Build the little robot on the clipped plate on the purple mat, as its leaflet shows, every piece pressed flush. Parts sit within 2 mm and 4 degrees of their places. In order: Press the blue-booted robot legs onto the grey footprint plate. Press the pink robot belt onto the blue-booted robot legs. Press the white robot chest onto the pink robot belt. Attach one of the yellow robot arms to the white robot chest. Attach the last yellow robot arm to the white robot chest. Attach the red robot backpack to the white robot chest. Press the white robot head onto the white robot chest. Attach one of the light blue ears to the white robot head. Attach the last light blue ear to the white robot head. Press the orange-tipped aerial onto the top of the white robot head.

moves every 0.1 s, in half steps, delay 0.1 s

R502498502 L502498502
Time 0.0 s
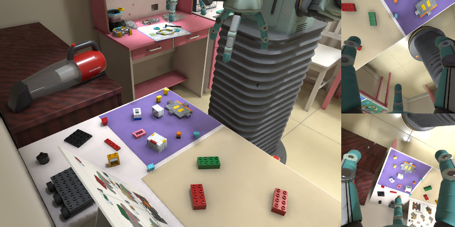C537 R511564486500600500557500418142t500418647i571541647m429541647e492521551 L544564411500600500443500582142t500582647i571459647m429459647e612520397

B503502500
B511508500
B522515500
L497502494 B533523500
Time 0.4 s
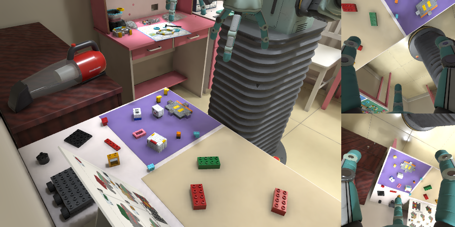C537 R510563484500600499557499418142t500418647i571541647m429541647e491521549 L544563410500600500443500582142t500582647i571459647m429459647e611520395

B542528500
R499500492 B548532500
B550534500
B548533500
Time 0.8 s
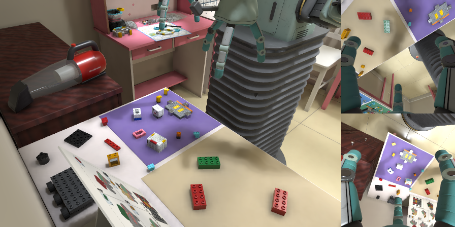C537 R502564463501600500557500418142t500418647i571541647m429541647e484522531 L535565389500600500443500582142t500582647i571459647m429459647e604521378

B544530500
B537525500
B527519500
B516511500
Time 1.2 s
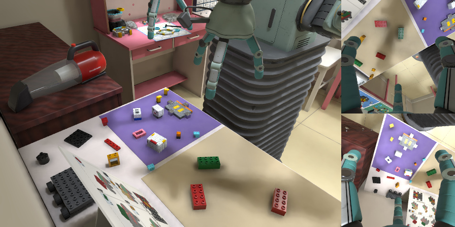C537 R495564444500600500557500418142t500418647i571541647m429541647e477521512 L529565369500600501443499582142t500582647i571459647m429459647e597520358

hold
hold
hold
hold
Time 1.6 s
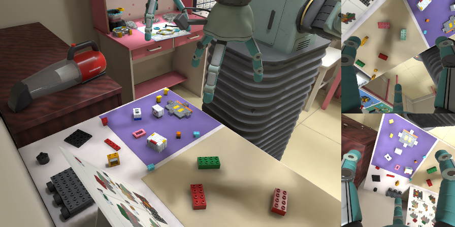C537 R494563442500600500557500418142t500418647i571541647m429541647e475521507 L528564368500600500443500582142t500582647i571459647m429459647e595520353

hold
hold
hold
hold
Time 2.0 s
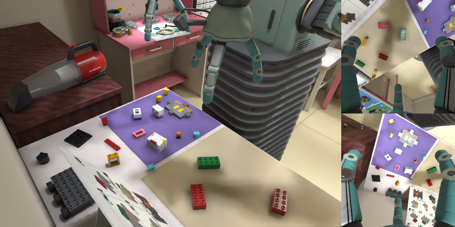C537 R494564441500600500557500418142t500418647i571541647m429541647e475521507 L527565367500600500443500582142t500582647i571459647m429459647e595520353

hold
hold
hold
hold
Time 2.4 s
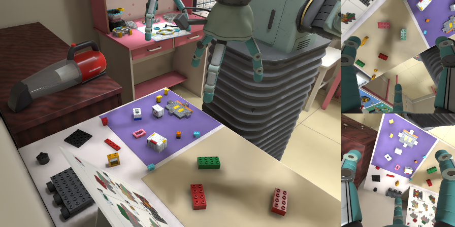C537 R494564442500600500557500418142t500418647i571541647m429541647e475521507 L528564367500600500443500582142t500582647i571459647m429459647e595520353

R498504500t500507500i494496500m506496500 L506498497
R496512501t500512500i490494500m510494500 L513498492
R492528499t500511500i490494500m510494500 L526496483
R488540500t500509499i491495499m509495499 L537496475
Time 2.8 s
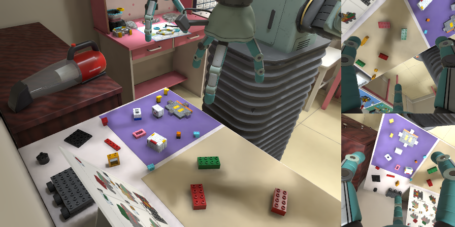C537 R494565441500600500557500418129t500427647i563536647m437536647e475522507 L529564366500600500443500582142t500582647i571459647m429459647e596520353

R484548498500502500500t500506500i491495500m509495500 L548496466
R481548496500506500500t500505500i490495500m510495500 L553498459
R481550496500510500500t500506500i490494500m510494500 L557498455
R481548496500512500500t500507500i490494500m510494500 L559498454
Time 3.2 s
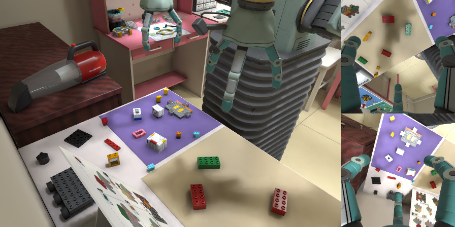C537 R491573440501600500555500417107t500436647i552530647m448530647e473527507 L537564360500600500443500582142t500582647i571459647m429459647e604521351

R481548496500514500500t500508500i490494500m510494500 L553496459
R481548496500514500500t500508500i490494500m510494500 L548496466
R481550496498514502500t500508500i490494500m510494500 L535496475
R482550498498514500500t500508500i490494500m510494500 L524498485
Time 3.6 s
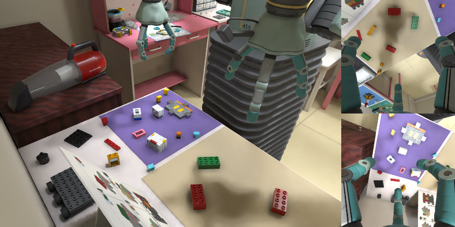C537 R487584439501600501547500412079t500447647i538522647m462522647e471535507 L547564352500600500443499582142t500582647i571459647m429459647e615522349

R482548498498516500500t500508500i489494500m511494500
R482548498500516500500t500511500i490494500m510494500 L506498499
R482548498500516500500t500512500i495497500m505497500
R483550496500514502500t500512500i496498500m504498500
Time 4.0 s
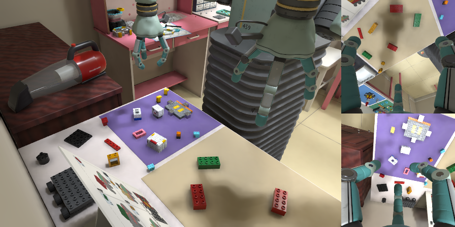C537 R483592438500600500539500408053t500459647i527516647m473516647e470541507 L548564351500600500443500582142t500582647i571459647m429459647e617522349

R483550496500514500500t500512500
R483548496500514500500t500507498i488493496m512493496 L501496504
R484548498500516500500t500503500i499499500m501499500
R484548498500516500500t500502500
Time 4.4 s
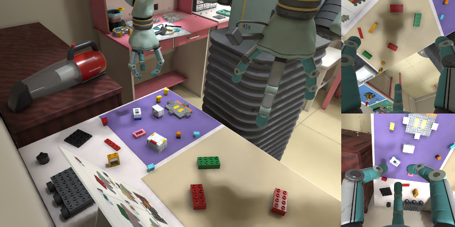C537 R481600437501600500532500405037t500470646i521512645m479512645e470546506 L548564351500600500443500582142t500582647i571459647m429459647e617522349

R484550498498516502500
R484550498498514500500
R484548498498514500500i501501500m499501500
R484548498500514500500
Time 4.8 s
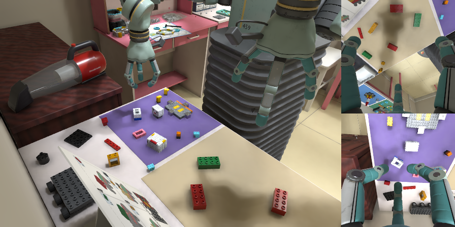C537 R478610436500600500523500403041t500471646i525514647m475514647e470552506 L548564351500600500443500582142t500582647i571459647m429459647e617522349

R484548498500512500500
R483550496500510502500
R486552498
R488550498
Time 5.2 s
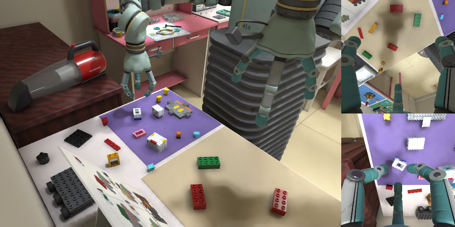C537 R475619435500600500516500401042t500471646i525514647m475514647e470559506 L548564351500600500443500582142t500582647i571459647m429459647e617522349

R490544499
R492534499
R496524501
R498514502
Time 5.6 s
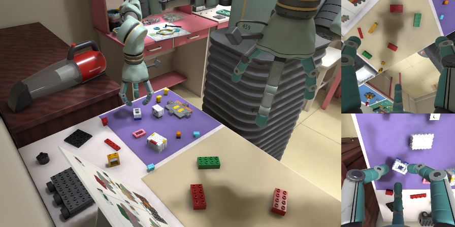C537 R473626435500600500515500401042t500471646i525514647m475514647e471564505 L548564351500600500443500582142t500582647i571459647m429459647e617522349

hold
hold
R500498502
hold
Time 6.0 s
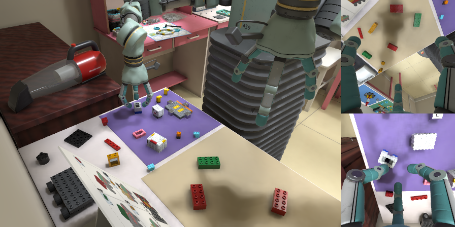C537 R472628435500600500515500401042t500471646i525514647m475514647e471565505 L548564351500600500443500582142t500582647i571459647m429459647e617522349

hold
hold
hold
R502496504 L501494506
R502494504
